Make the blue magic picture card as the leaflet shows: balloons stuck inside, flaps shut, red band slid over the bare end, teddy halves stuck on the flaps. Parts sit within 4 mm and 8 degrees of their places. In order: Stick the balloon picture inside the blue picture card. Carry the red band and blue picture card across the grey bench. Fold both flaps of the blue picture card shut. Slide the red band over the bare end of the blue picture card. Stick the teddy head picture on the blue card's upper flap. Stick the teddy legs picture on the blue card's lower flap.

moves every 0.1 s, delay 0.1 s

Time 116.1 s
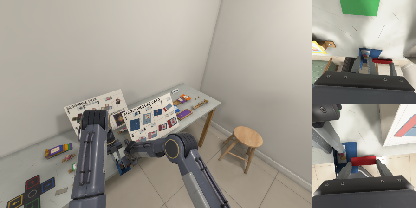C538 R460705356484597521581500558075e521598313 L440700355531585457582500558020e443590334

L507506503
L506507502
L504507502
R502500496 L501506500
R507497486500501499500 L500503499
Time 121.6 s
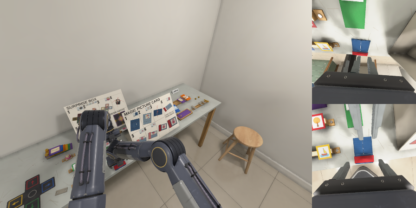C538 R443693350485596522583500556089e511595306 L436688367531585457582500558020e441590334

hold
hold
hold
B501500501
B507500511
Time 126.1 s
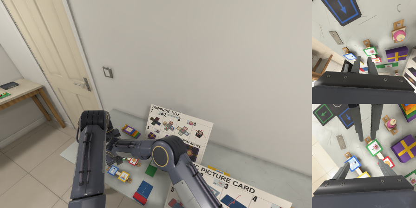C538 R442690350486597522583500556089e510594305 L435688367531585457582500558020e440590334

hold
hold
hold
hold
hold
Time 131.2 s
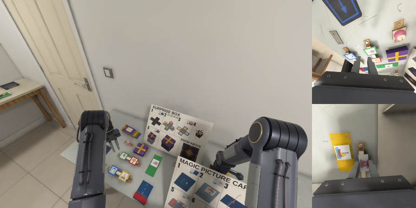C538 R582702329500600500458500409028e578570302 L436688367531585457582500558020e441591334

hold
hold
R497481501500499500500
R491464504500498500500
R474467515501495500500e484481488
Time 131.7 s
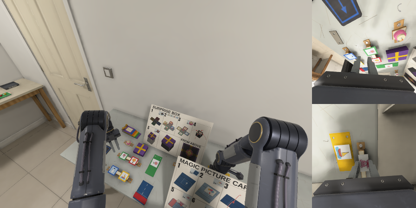C538 R582700329500600500459500409028e578569301 L436688367531585457582500558020e441591334

R456484525500491500500e476496504
R445495532500489500500
R444498533500489500500
R444498532500488500500
R444498531500488500500
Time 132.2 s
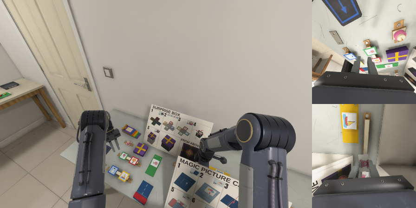C538 R563691340500600500471500404028e565565301 L436688367531585457582500558020e441591334

R442498527500486500500
R440499521500482501500
R438499510500477501500
R437499499501472501500
R439498485501468500500e476504499
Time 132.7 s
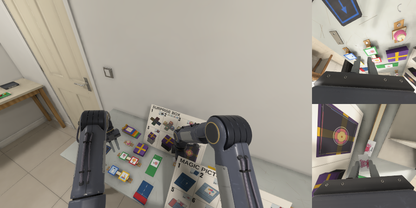C538 R530690354500600499502499400028e548572307 L436688367531585457582500558020e441590334

R441499474500464500500e477501496
R447500466500464501500
R448501460500465501500
R451501455500467501500
R455501454500469500500
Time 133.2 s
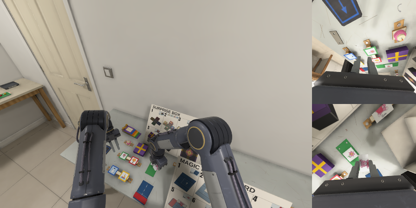C538 R500690341500600500559500419028e535572304 L436688367531585457582500558020e441590334

R461501454500472500500
R468501459500477500500
R481501474500486501500
hold
hold
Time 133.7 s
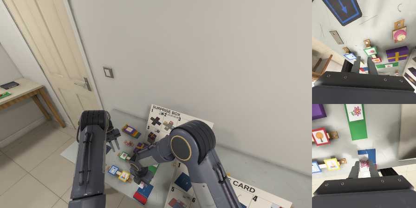C538 R483691322501600500587500451028e523570298 L436688367531585457582500558020e441590334

hold
hold
hold
R500517499
R500533499
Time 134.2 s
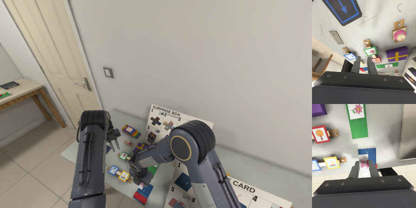C538 R482692321500600500588500453028e523570298 L436688367531585457582500558020e441590334

R500535498
R500523499500501500508e493518509
R501510499
hold
hold
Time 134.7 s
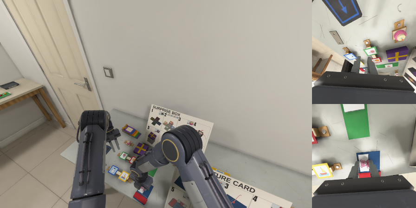C538 R482704321500600500588500452035e518579302 L436688367531585457582500558020e441590334

hold
R500495499
R500491499
hold
R501497498
hold
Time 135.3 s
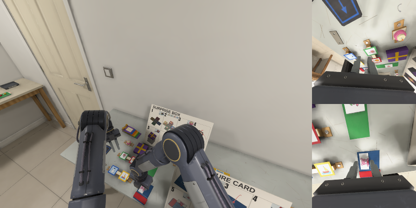C538 R481702321500600500588500452036e519577302 L436688367531585457582500558020e441590334

R501499499
hold
hold
R501500499500500500496
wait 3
R500499499500500500496
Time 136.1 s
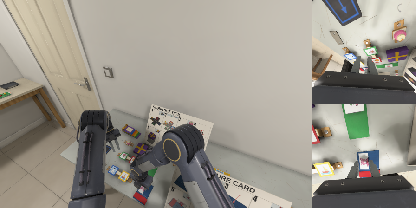C538 R482702321500600500588500452032e519577302 L436688367531585457582500558020e441590334

hold
R501499499500500500496
hold
R501500500501500500496
hold
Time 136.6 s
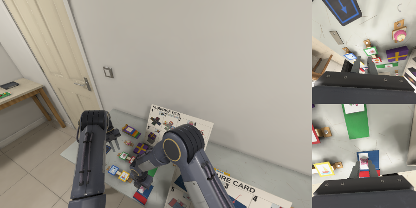C538 R482702321500600499588500452024e519577302 L436688367531585457582500558020e441590334

R500499499500500500496
hold
R501499499500500500496
hold
R501500499500500500497
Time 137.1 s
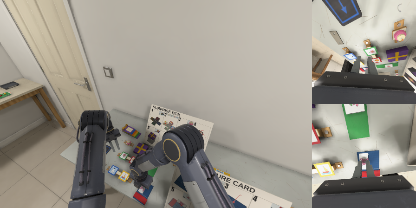C538 R482702321500600500588500452012e519577302 L436688367531585457582500558020e441590334

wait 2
R500499499
hold
R500501499
R501504499
R501506499
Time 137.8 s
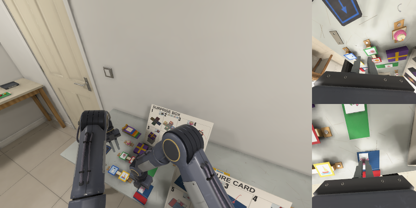C538 R481703321500600500588500452008e519578302 L436688367531585457582500558020e441590334

R501508499
R501509499
R501508499
hold
hold
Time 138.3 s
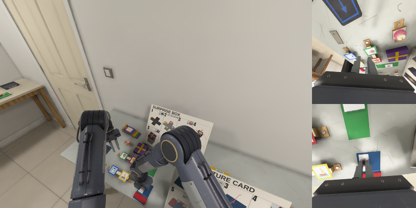C538 R481705321500600500588500452008e518580303 L436688367531585457582500558020e441591335

R501488499
R502471500500501500500
R509461510501509500500
R519465520501518500535
R529478532500527500500
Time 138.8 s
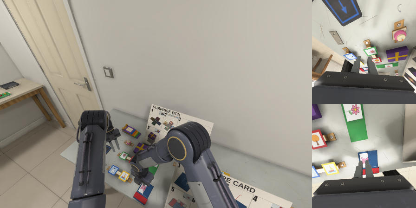C538 R483696322500600500585500448008e522573300 L436688367531585457582500558020e441590334

R535490539500532500500
R540497542500532500500e524505514
R543498542500530500500e526507515
R546499541500529500500
R547499539500527500500
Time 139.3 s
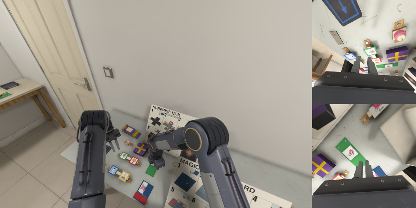C538 R502690344500600499544500410008e534572304 L436688367531585457582500558020e441590334

R551500532501530500500
R553500521501532500500
R555500505500534499500
R552500490500534500500
R545500478501531500500
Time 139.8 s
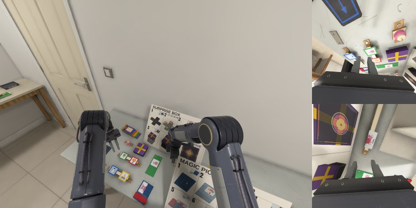C538 R528690355500600499489499401043e545573308 L436688367531585457582500558020e441590334

R538500473501527499500
R523500480500517499500
R508500492
R501500498
hold
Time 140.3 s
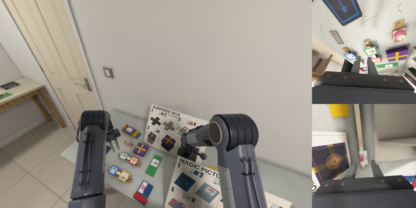C538 R541691348500600500458500409043e550567304 L436688367531585457582500558020e441591334

hold
hold
R501515500
R501530500e502522517
R501530499e502523516
R501520500e501516511
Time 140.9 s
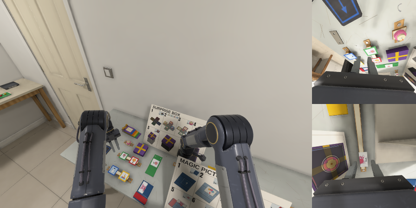C538 R541697348500600500459500409043e550572307 L436688367531585457582500558020e441591334

R500509499e500508505
Re500503502
hold
R501499499500500501496
R501499499
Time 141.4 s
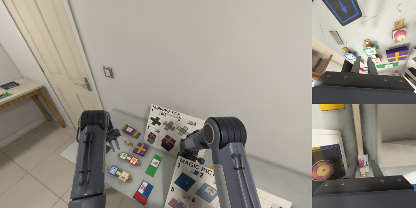C538 R541702348500600500459500409043e550575310 L436688367531585457582500558020e441590334

R501499499500500500500
hold
R500499499500500500496
R500500499500500500496
R501500499500500500496
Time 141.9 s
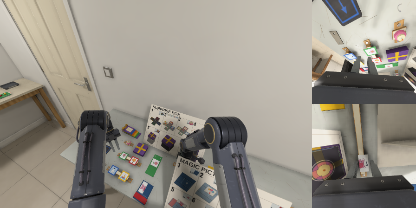C538 R541702348500600500459500409037e550575310 L436688367531585457582500558020e441590334

R501500499501500500496
R501499499501500500496
R500499499500500500496
R500499499500500500496
hold
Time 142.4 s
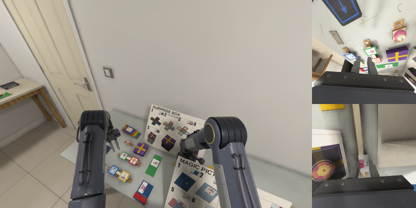C538 R541702348500600500459500409029e550575310 L436688367531585457582500558020e441590334

hold
R499480502500499500500
R495463506500495500500
R481466517500485500500
R466482524500475500500
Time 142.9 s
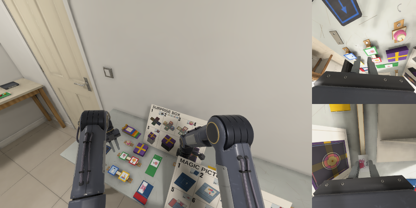C538 R540695349500600500461500408028e550571306 L436688367531585457582500558020e441590334

R450493514499468500500
R441497496500465500500
R438499481500464501500
R441499473500464501500
R447500465500464501500
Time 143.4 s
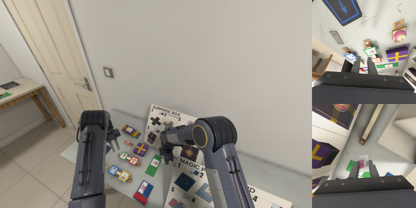C538 R513690351500600500521500402028e540572306 L436688367531585457582500558020e441590334

R453500459500464501500
R461501451500463500500e484494490
R468501446500463500500
R476502445500466500500
R483501451500471501500
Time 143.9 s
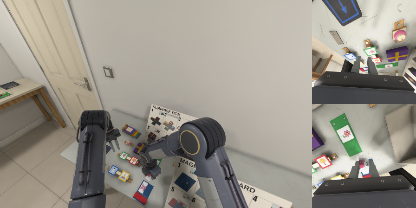C538 R491691327500600500576500435028e530569301 L436688367531585457582500558020e441590334

R492501470500483501500
R498500488499494500500
hold
R501499499500500500500
R501499499
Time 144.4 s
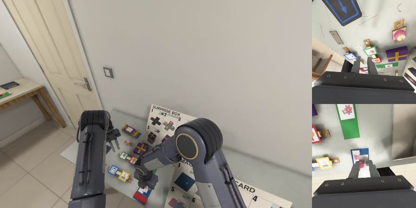C538 R488691317500600500588500452028e526567297 L436688367531585457582500558020e441590334

hold
hold
hold
R501518499
R501534499
R501534499
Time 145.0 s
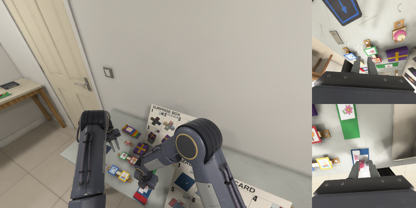C538 R488694317500600500588500452028e525568298 L436688367531585457582500558020e441590335

R500522499500500500510
R501510499500500500508
hold
hold
hold
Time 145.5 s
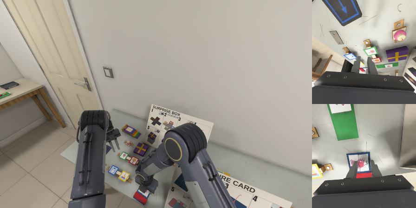C538 R488704317500600499588499452037e520576301 L436688367531585457582500558020e441590334

R500495499
R500491499
hold
R501497498
R501499499
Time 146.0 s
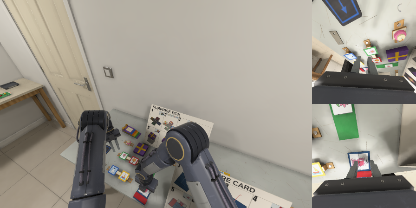C538 R488702317500600499588499453036e521574301 L436688367531585457582500558020e441590334

hold
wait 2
R501500499501500500496
hold
R501501498
R501503499
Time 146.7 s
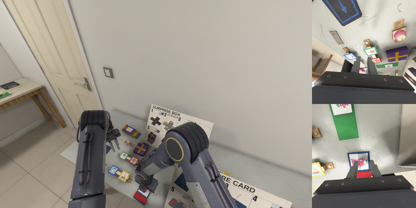C538 R488702317500600500588500453036e521574300 L436688367531585457582500558020e441590334

R501505499
R501507499500500501496
R501509499
R501509499500500500496
R501506499
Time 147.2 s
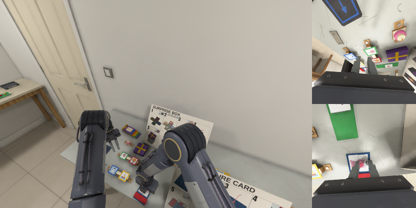C538 R488705317500600500588500453028e520576301 L436688367531585457582500558020e441590334

R501507498500500500496
hold
R502507498500500499496
hold
R502507498500500499496
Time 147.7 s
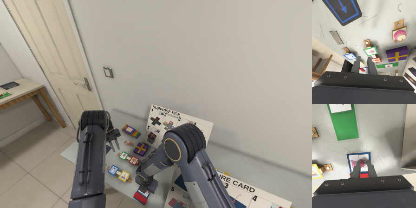C538 R488705317499600500588501453020e520576302 L436688367531585457582500558020e441591335

hold
R502506498500500500533
R501492501
R500472505e516484497
R497452509e525473492
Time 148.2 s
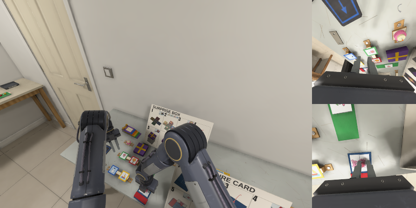C538 R488703318500600500588500452016e520576301 L436688367531585457582500558020e441591334

R497442510
R497443510
R497447509
R498462507
R499484502
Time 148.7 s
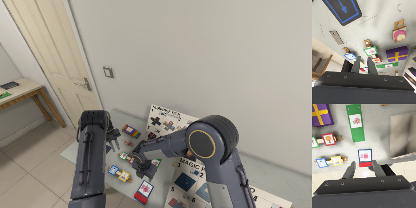C538 R486675323500600501588501453051e532562295 L436688367531585457582500558020e441590334

hold
hold
hold
hold
hold
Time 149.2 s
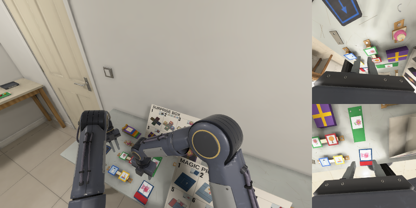C538 R486674324500600500588500453051e534560294 L436688367531585457582500558020e441590334

hold
hold
hold
hold
hold
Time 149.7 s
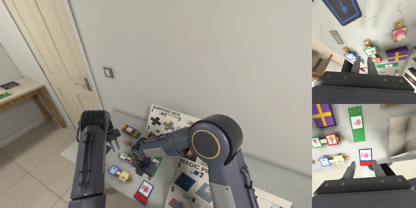C538 R486674324500600500588500453051e534560294 L436688367531585457582500558020e441590334

done
